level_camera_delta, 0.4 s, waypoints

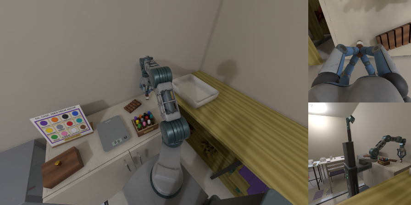R -63 604 733, 0 100 0, -95 0 30, 12, tips 0 -15 157, 15 0 157, 0 17 157, -16 0 157. Base. Camera 710, 0 71 70, 100 0 0

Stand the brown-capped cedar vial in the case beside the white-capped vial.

R511452444500500500488t500525484i465500473m500463473r537500472 B500500500
